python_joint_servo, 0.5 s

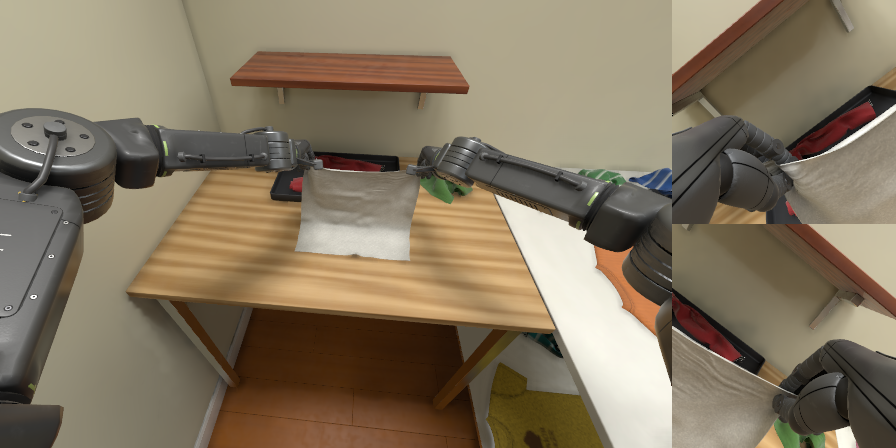R joints 88 31 -98 73 43 -41 69, 733 -138 1043, 32 11 -94, 95 0 32, 0, tips 15 45 100, 15 52 107, 4 40 101, -11 41 102, -24 43 92. L joints 102 25 -124 72 48 -30 86, 734 137 1043, 32 -11 -94, -95 0 -32, 0, tips 12 -45 100, 23 -42 104, 3 -48 105, -11 -41 102, -23 -42 92. Torso joints 780. Base. Head 6 45. Camera 137 8 1453, 71 7 -70, 10 -100 0
right.servo_j([1.536, 0.532, -1.713, 1.266, 0.756, -0.718, 1.203])
right.gripper.move(0.000)
right.move_thumb(0.015, 0.045, 0.100)
right.move_index(0.015, 0.052, 0.107)
right.move_middle(0.004, 0.040, 0.101)
right.move_ring(-0.011, 0.041, 0.102)
right.move_little(-0.024, 0.043, 0.092)
left.servo_j([1.783, 0.444, -2.168, 1.260, 0.841, -0.532, 1.497])
left.gripper.move(0.000)
left.move_thumb(0.012, -0.045, 0.100)
left.move_index(0.023, -0.042, 0.104)
left.move_middle(0.003, -0.048, 0.105)
left.move_ring(-0.011, -0.041, 0.102)
left.move_little(-0.023, -0.042, 0.092)
torso.move(0.780)
base.move(0.000, 0.000, 0.000)
head.move(0.098, 0.779)

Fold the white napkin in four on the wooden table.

right.servo_j([1.442, 0.360, -1.713, 0.908, 0.735, -0.542, 1.140])
right.move_thumb(0.016, 0.060, 0.091)
right.move_index(0.016, 0.029, 0.098)
right.move_little(-0.023, 0.043, 0.092)
left.servo_j([1.602, 0.298, -2.114, 0.891, 0.867, -0.406, 1.372])
left.move_thumb(0.015, -0.061, 0.091)
left.move_index(0.016, -0.030, 0.098)
left.move_middle(0.004, -0.040, 0.102)
torso.move(0.778)
head.move(0.097, 0.781)
